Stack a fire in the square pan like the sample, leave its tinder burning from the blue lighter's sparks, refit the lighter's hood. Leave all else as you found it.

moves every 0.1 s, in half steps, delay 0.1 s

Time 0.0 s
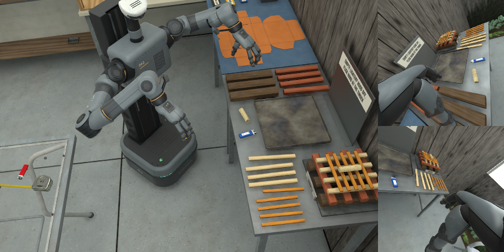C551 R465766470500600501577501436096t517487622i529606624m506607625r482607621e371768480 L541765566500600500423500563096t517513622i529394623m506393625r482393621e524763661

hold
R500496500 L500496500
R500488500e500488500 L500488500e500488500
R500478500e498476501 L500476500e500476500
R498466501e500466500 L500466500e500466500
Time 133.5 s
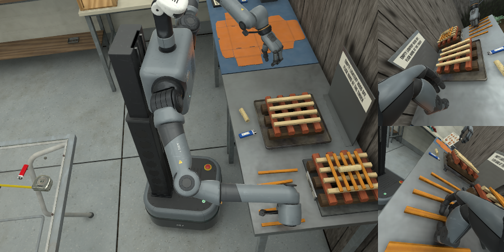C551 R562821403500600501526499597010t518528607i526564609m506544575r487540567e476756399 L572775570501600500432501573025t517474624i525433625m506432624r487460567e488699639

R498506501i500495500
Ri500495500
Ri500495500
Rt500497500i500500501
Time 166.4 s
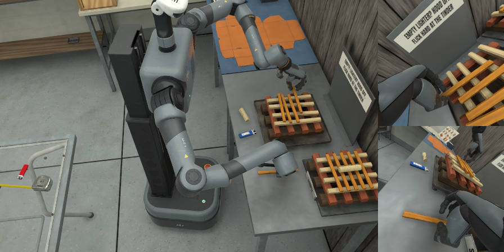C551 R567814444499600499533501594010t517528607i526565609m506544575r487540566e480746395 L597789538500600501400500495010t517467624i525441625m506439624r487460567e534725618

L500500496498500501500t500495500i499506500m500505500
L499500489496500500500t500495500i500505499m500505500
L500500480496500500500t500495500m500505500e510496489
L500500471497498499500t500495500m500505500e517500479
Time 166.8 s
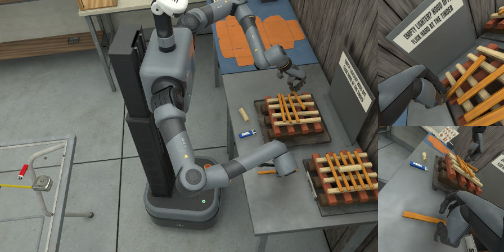C551 R567814444499600499533501594010t517528607i526565609m506544575r487540566e480746395 L597789536500600499400499495000t517461624i524448625m506445624r487460567e534725618

L502500466t500497499i500503500m500501500
L502500466500498500500t501493498i500505499m500502499r500500497
L503500468t501496498i500504499m500500499
L502502471500498500500i500504498r500500497
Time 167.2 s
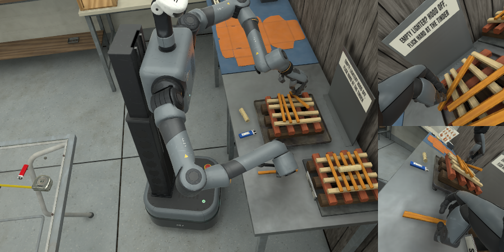C551 R566814444499600499533501594010t517528607i526565609m506544575r487540566e480746395 L597789528500600499400500493000t516459624i524448625m506448624r487460564e538726611

L502502479503498501500t501495498m500500499r500500497
L499502489504498500500t501496499i500502499r500500498
L500502496504500500500t501499500i500499500m500500501r500500502
L502502499t501502500i500497500m500497501r500500504
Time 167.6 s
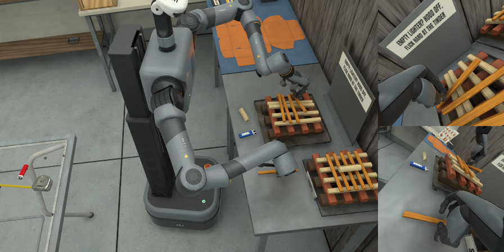C551 R566814444499600499533501594010t517528607i526565609m506544575r487540566e480746395 L597789526499600501400499492000t516459623i524448625m506447624r487460562e540727608

Lt501503500i500496500m500496501
Lt501504500i500496500m500496500
Lt500504500i500496500m500496500
Lt500508500i501494500m500494500
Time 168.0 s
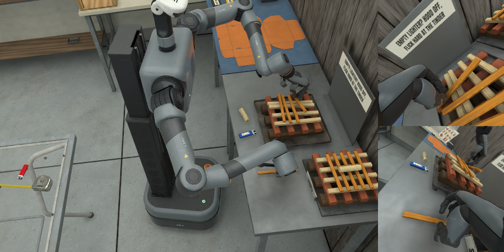C551 R567814444499600499533501594010t517528607i526565609m506544575r487540566e480746395 L597789526499600501400499492002t516462623i524444625m506443624r487460566e541727608

Lt501511500i501493500m500493500
Lt501511500r500500501
hold
Lt500500501
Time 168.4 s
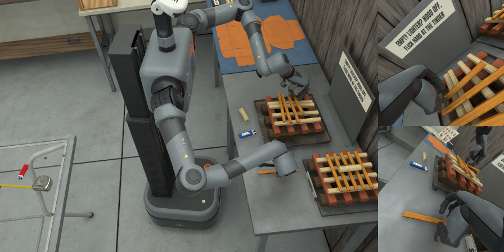C551 R567814444499600499533501594010t517528607i526565609m506544575r487540566e480746395 L597789526499600501400499492020t517473623i525437624m506436624r487460566e541727608

L500498500t500497500
L500496500t500496500
L500494500
L499492498
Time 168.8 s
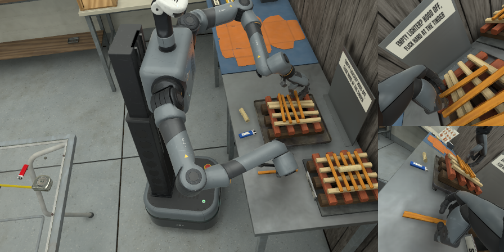C551 R567814444499600499533501594010t517528607i526565609m506544575r487540566e480746395 L597789526499600501400499492019t517471623i525436625m506436624r487460567e541727608

L496480495
L490468487500502500500
L474468463500504500500
L457476436500506500500t500502500i500498500m500498500e522494461
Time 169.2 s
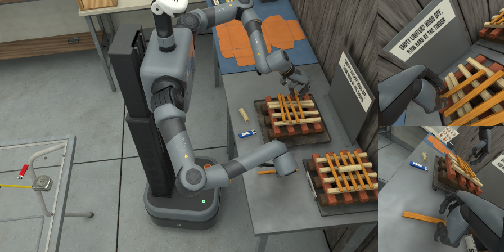C551 R567814444499600499533501594010t517528607i526565609m506544575r487540566e480746395 L596784524499600501400500493018t517470623i525436625m506436624r487460567e541726608

L445484420500506500500e527498448
L439488411500508500500i500498500e527506439
L441490415500508500500e525504435
R500500500 L448492425500508500500
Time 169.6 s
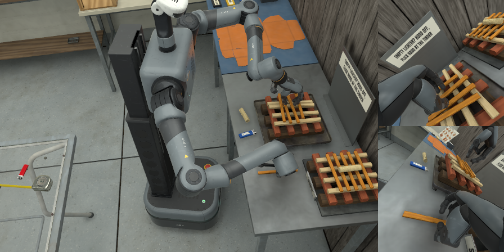C551 R567814444499600499533501594010t517528607i526565609m506544575r487540566e480746395 L584781506500600501400500498022t517472623i525434625m506434624r487460567e546726598

L462502447
L479510468
L491510486
L497504497500502500500
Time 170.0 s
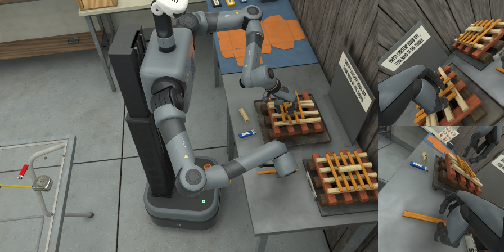C551 R567814444499600499533501594010t517528607i526565609m506544575r487540566e480746395 L577782496500600501400500501022t517472623i525434625m506434624r487460567e549727587

hold
hold
L497506499498496501500
L494514496498492501500
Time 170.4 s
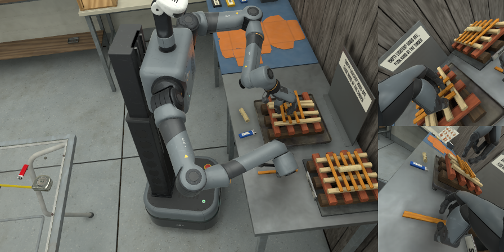C551 R567814444499600499533501594010t517528607i526565609m506544575r487540566e480746395 L577782496500600501400500500022t517472623i525434625m506434624r487460567e549728587

L494520496
L497522499
L500520500
L500516500
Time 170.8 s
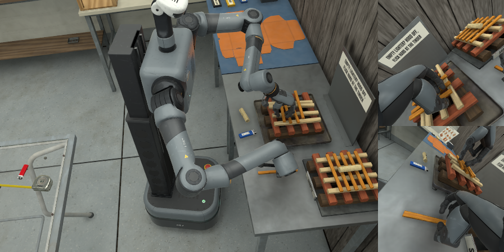C551 R567814444499600499533501594010t517528607i526565609m506544575r487540566e480746395 L576786495499600501400499498022t517472623i525434625m506434624r487460567e549730586

L496510502
L494506501
L493504499
L493504499t500498500i500502500m500502500
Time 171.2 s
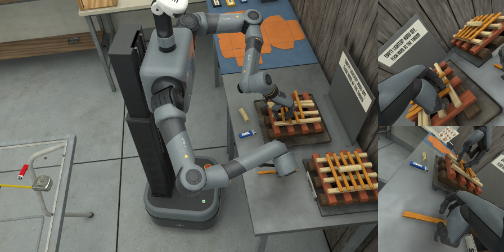C551 R567814444499600499533501594010t517528607i526565609m506544575r487540566e480746395 L575788495499600501400499498022t517472623i525434625m506434624r487460567e549731586

L498502501500496500500t500495500i500505500m500504500
L504500500500494500500m500499500
L507500501500492500500t500496500i500505500
L507500501500492500500t500496500i500505500
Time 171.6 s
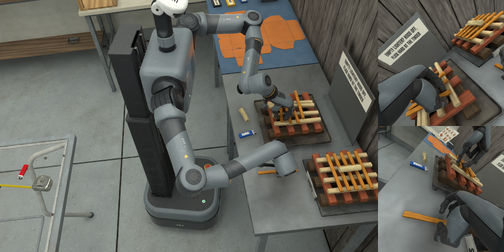C551 R567814444499600499533501594010t517528607i526565609m506544575r487540566e480746395 L575789495499600500400499495015t517468623i525438625m506435624r487460567e549732585

L504500500i500505500
L503500501500498500500t500497500i500505500
Lt500496500i499505500
L500498500t500501500i500503500
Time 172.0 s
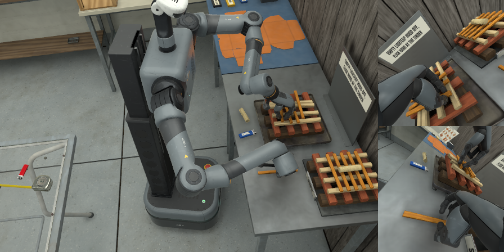C551 R567814444499600499533501594010t517528607i526565609m506544575r487540566e480746395 L576789495499600501400499492009t517465624i524444625m506434624r487460567e549732584

L500498496t500497499i500502499m500501500r500500499
L501498488t501494498i500502498m500503499r500500497
L500500487e504492485
L501500488i500502500r500500497e503494488
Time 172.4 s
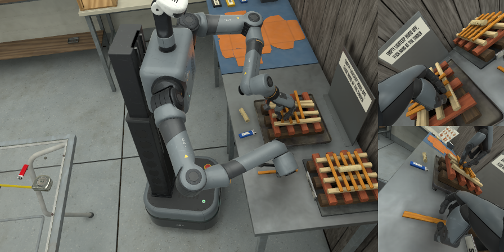C551 R567814444499600499533501594010t517528607i526565609m506544575r487540566e480746395 L576788494499600500400499492004t517462623i524446624m506435624r487460565e549732583

L501500493i500502500m500501500r500500497
L501502497
L500504500t500501500i500499499r500499500
L497502499t500506501i501493500m500500501r500500503
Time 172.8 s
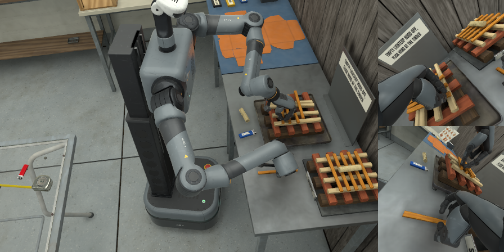C551 R567814444499600499533501594010t517528607i526565609m506544575r487540566e480746395 L577788493499600501400499492002t517460622i524447624m506437623r487460562e550731581

L497502499t499510501i501490501m500499501r500500505
Lt499510501i501491501
Lt500506501
hold
